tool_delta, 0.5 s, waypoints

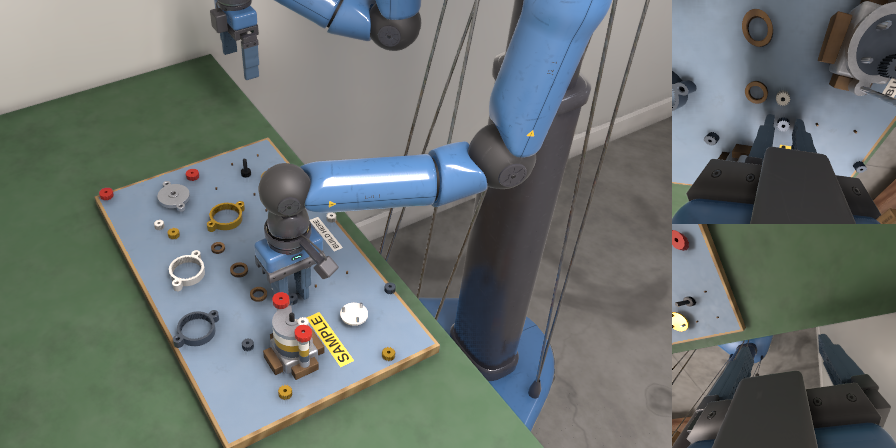R -190 854 1350, 0 100 0, -49 0 87, 94. L -71 963 834, 0 100 0, 86 0 51, 28. Base. Camera 1004, 0 70 72, 100 0 0

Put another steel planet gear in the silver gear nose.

L500499501500500500472 B500500500
